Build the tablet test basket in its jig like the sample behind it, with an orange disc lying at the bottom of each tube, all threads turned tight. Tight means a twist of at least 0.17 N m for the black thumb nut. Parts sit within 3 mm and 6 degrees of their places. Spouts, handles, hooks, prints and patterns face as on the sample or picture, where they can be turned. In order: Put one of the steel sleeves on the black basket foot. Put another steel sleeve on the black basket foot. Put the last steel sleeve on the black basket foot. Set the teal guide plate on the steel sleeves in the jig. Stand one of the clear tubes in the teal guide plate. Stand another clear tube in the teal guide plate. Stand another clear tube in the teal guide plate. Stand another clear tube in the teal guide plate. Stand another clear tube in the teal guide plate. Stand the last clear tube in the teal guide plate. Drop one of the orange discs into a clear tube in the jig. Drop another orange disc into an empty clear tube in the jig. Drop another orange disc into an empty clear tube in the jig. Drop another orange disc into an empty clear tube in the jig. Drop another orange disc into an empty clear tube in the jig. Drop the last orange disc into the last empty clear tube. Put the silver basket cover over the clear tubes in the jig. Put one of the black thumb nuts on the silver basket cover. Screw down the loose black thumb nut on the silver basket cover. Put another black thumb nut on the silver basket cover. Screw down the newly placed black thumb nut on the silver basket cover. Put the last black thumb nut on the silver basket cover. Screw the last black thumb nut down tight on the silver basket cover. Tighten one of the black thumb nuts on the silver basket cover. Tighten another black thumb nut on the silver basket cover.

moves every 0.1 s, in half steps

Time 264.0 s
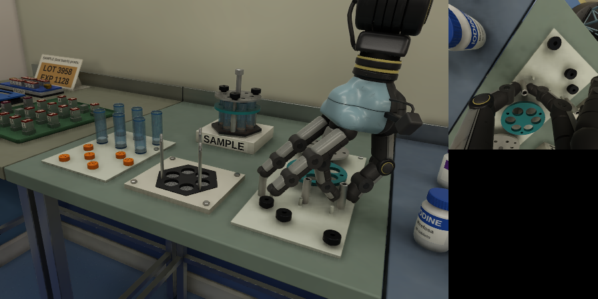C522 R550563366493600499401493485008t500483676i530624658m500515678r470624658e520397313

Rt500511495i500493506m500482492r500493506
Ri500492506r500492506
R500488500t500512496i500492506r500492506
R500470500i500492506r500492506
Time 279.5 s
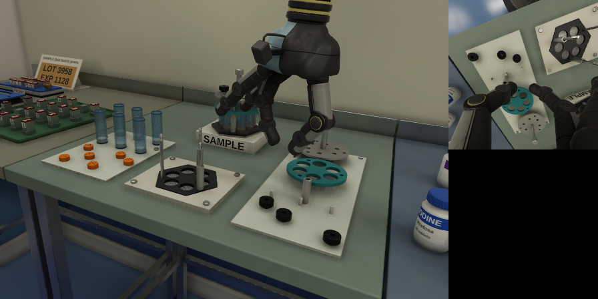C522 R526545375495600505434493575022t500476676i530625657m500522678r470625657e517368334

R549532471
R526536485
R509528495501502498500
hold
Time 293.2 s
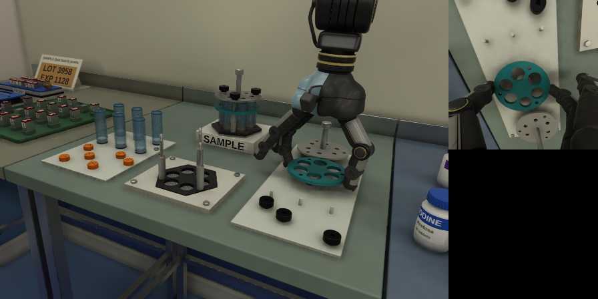C522 R545563389499600501424498565101t500435676i530606671m500559678r470604672e518393340

R483458499500506500500i500492504r500495503
R458452497500512500500r500495503
R431454495500518500500i500494503
R413460496498522499500i500494503r500498501
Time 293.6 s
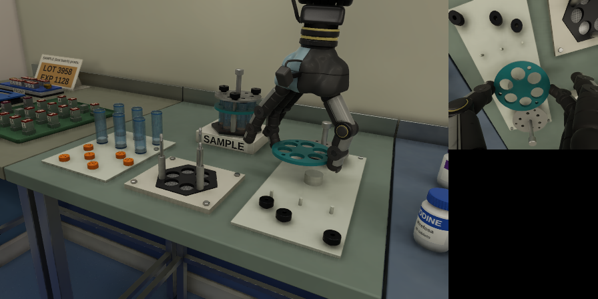C522 R534553389499600502431498572101t500435676i530599675m500559678r470600675e516379345

R402466496497524501500
R399470497499526502500
R400470495499526502500
R403470494497526501500
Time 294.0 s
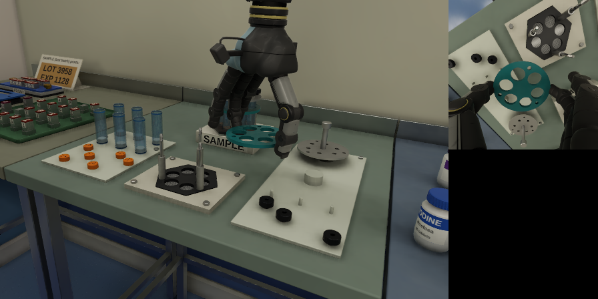C522 R516548388499600502444498583101t500435675i530595676m500559678r470599675e506365367

R403470494497526501500r500499500
R402470496497524501500
R405474495499524502500
R411484495499524502500r500497501
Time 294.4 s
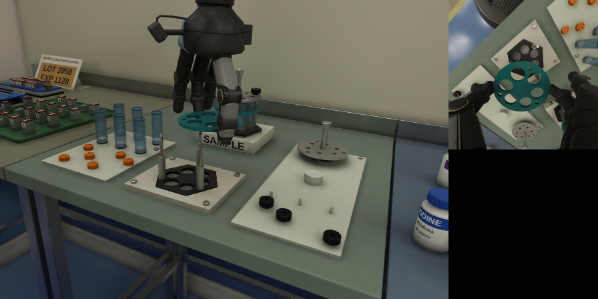C522 R492541387499600502463498593101t500435676i530595676m500559678r470598675e489357390

R431500495497518501500
R460522498497510501500
R486530498
R498518499
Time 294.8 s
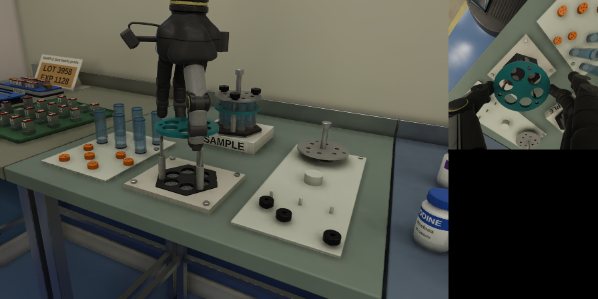C522 R485545386499600501470499595101t500435676i530595676m500559678r470596676e482360399

hold
hold
R499502502502500501500
R502504501
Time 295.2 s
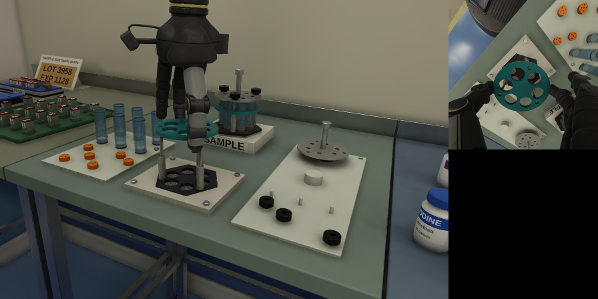C522 R485545387499600502469498595101t500434676i530595676m500559678r470596676e483361399

R501504498502500501500
R499504497504500502500
R498506499
R501508498
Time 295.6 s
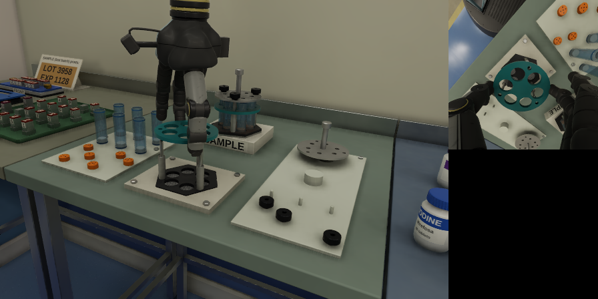C522 R485546386498600503469496595101t500434676i530595676m500559678r470596676e485362397

R502510501
R500510500
R500506500
R500502500
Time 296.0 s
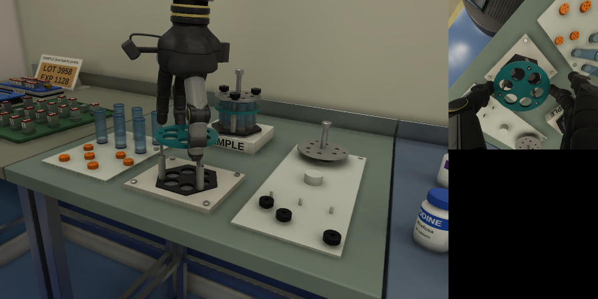C522 R485548386498600503469496595101t500434676i530595676m500559678r470596676e485364398

hold
hold
R500504500
R500508500
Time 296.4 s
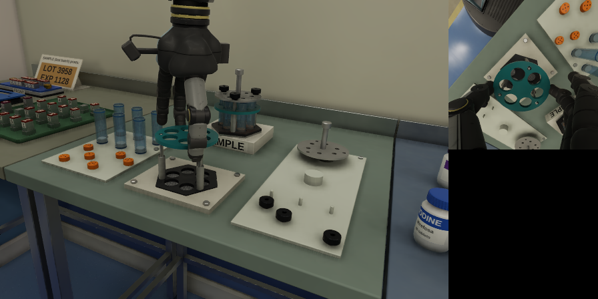C522 R485549386498600503469496595101t500434676i530595676m500559678r470596676e485365398

R500512500
R500512500
hold
hold
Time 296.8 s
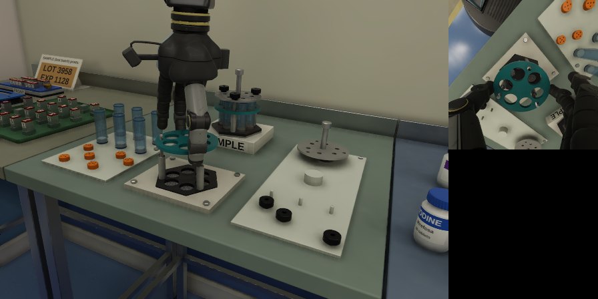C522 R485551387498600503469496595101t500434676i530595676m500559678r470596676e485367398

hold
R500516500
R500530500501500503500
R500530500500500504500
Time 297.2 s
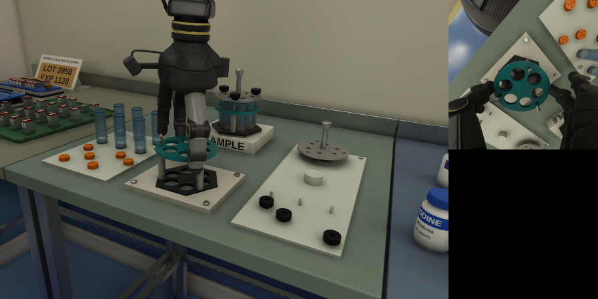C522 R485554386497600503469496595101t500434676i530595676m500558678r470596676e486370398

R500522500
R500512500
hold
R500498500
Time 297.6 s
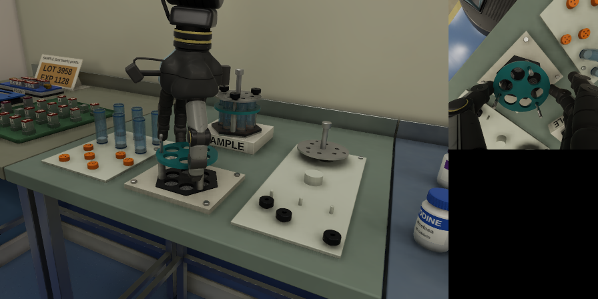C522 R485557387496600503469495595101t500434676i530595676m500558678r470596676e488373396

hold
hold
hold
Rt500506501m500492500
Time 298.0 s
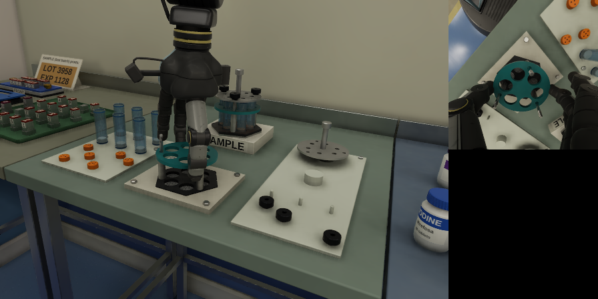C522 R485557386496600504469495595101t500434676i530595676m500558678r470596676e488373396

R500500500t500501500m500500501
Rt500499500m500501500
hold
Rt500499500m500500499
Rt500498500
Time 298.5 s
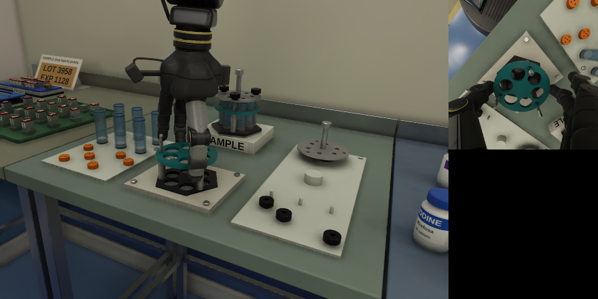C522 R485557386496600504469495595105t500433676i530595676m500561678r470596676e488373396

Rt500497501m500502500
Rt500497501
Ri500502499r500502499
Rt500496500i500515492m500504500r500515492
R500492500t500496499i500522487m500507500r500517491
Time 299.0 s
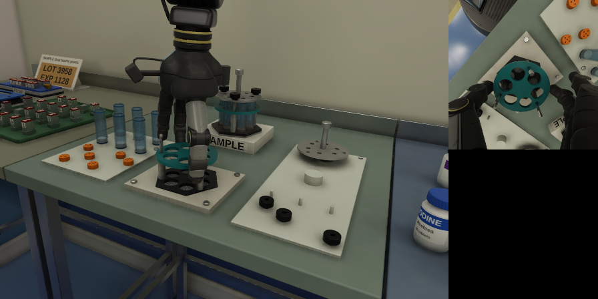C522 R485557386496600504469495595110t500429676i530596676m500563678r470597675e488373396

R500480500i500522486r500516490
R500462500i500515489r500515489
R500444500t500499500i500509493r500512490
R498442499t500501500i500505495r500509493
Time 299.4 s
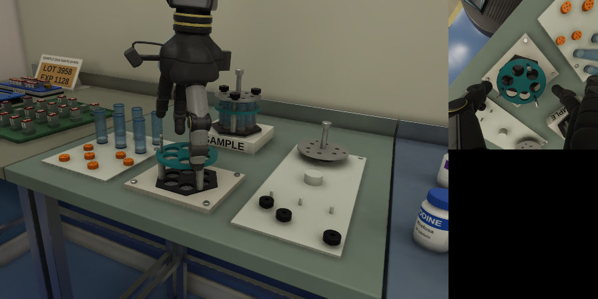C522 R485551386496600504469495595120t500426676i530620661m500569678r470618663e488365395

R498454499
R500472500t500503500i500502498r500502498
Ri500505496
Rt500501500i500505496
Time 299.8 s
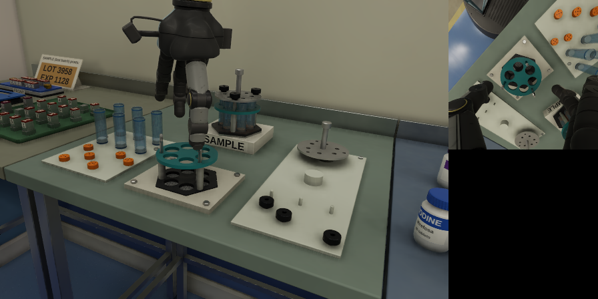C522 R485543386496600504469495595118t500428676i530621660m500569678r470622659e487358393

hold
Rr500503497
R496494505500498500500t500503500m500496500r500505496
R490486513t500507500m500492500
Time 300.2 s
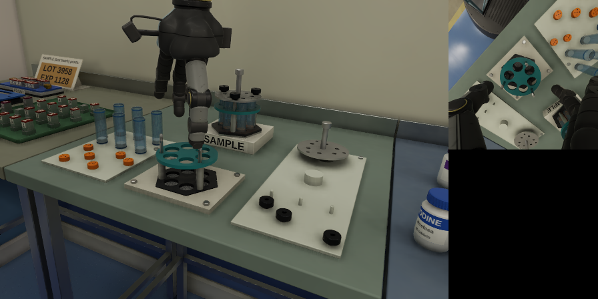C522 R484542387496600504469495595115t500429676i530623658m500567678r470621661e487358393

R477486534500494500500t500510500m500489500
R462494560501490498500t500511500m500489500
R450502577501488498500m500489500
R443504584501486498500t500506500m500489500
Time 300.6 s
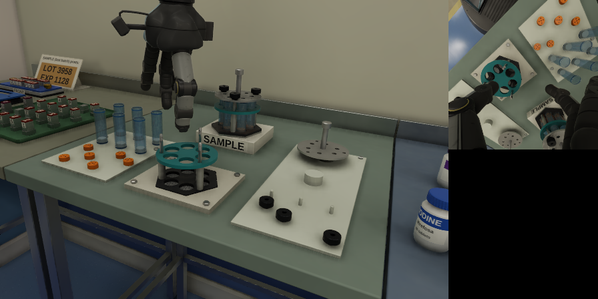C522 R476541400496600504462495592091t500439676i530623658m500554678r470623659e478356401

R444504583501486498500t500506500m500488500
R444504583500486500500t500507500m500488500
R445504583500486500500t500509500m500488500
R446504583501486498500t500509500m500488500
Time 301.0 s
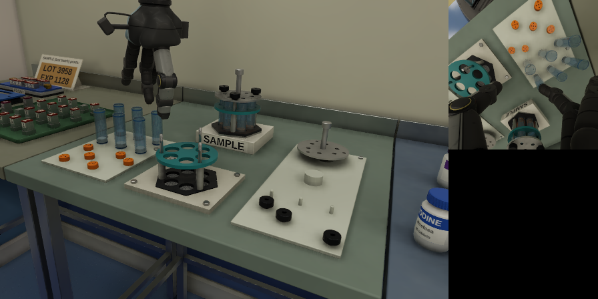C522 R465542416496600503453495588072t500446676i530623658m500541678r470623659e466357412

R446504583503488499500t500510500m500488500
R444502581503488499500t500511500m500489500
R456504568503488499500t500512500m500496500
R468508550t500512500m500496500
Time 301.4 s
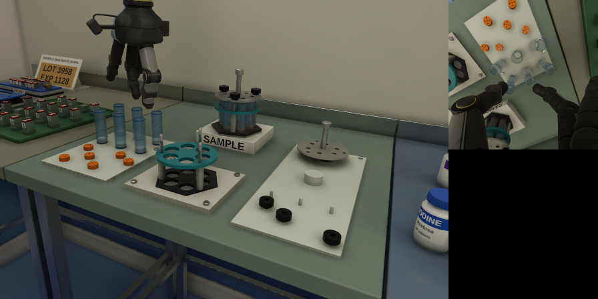C522 R453543434497600504445495583047t500459676i530623658m500529678r470623658e454358420

R482508527500496500500t500512500
Rt500502500m500497500
Rt500507498i500499501m500486496r500499501
R501500498t500502500i500501499m500500501r500502498
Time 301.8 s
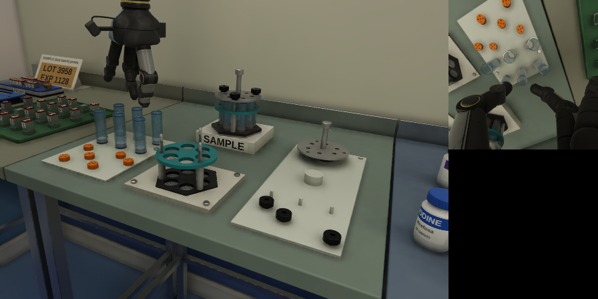C522 R452544436497600504444495583031t500467675i530623659m500521676r470623659e452359421

Rt500505500m500503501r500502498
R498508499t500503500m500501501r500502498
R494522498t500502500i500502498m500503500r500503497
R494532498i500503497m500502500
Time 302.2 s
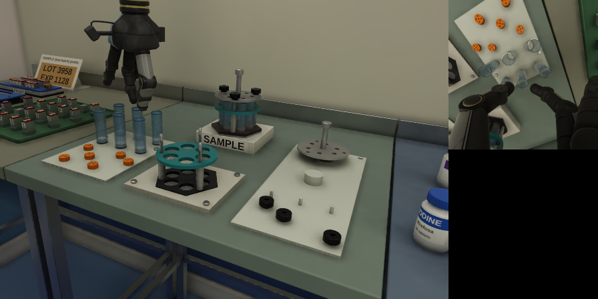C522 R451546436497600504444495583031t500470675i530622659m500524678r470622659e452361422

R498534499
R500528500
hold
hold
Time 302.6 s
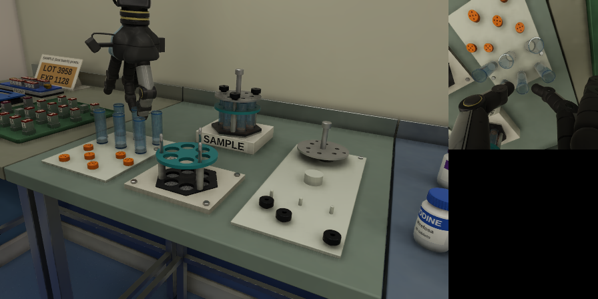C522 R451551436497600504444495583033t500470675i530622659m500527678r470622659e451367424

hold
Rt500503500i500502498m500497500r500502498
Rt500504500m500496500
Rm500496500
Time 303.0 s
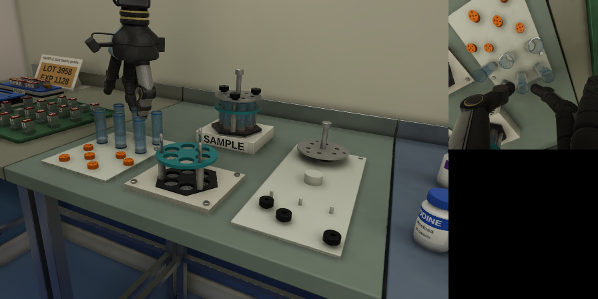C522 R451551436497600504444495583028t500473675i530622660m500524678r470622660e451367424

Rt500504500i500503497m500496500
Rt500504500m500496500
Rt500504500m500496500
Rt500499500m500500501
Rt500503499i500503498m500494498r500502498
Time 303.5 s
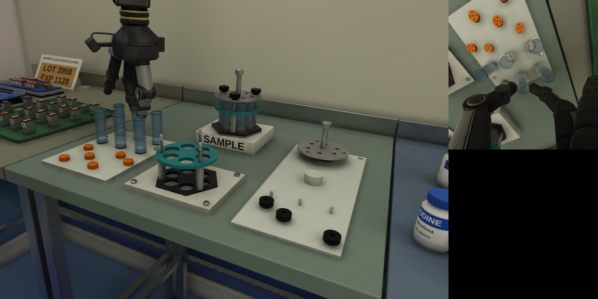C522 R451551436497600504444495583023t500475676i530621660m500522679r470621660e451367424

Rt500507498i500499501m500487495r500498501
Rt500511496i500494505m500483493r500494505
Ri500492506r500493505
Rt500511496i500491507m500484494r500494504
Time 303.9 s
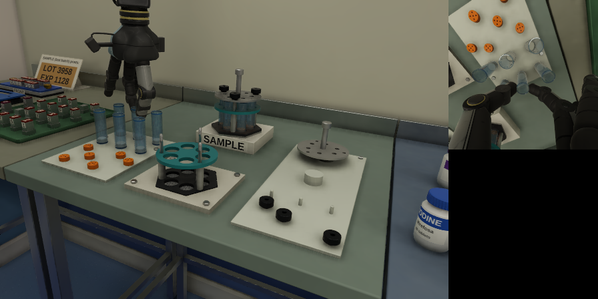C522 R451551436497600504444495583019t500477675i530615665m500519677r470612668e451367424

Ri500493505r500496503
Ri500492505r500499500
Rr500501499
R501488498i500494504
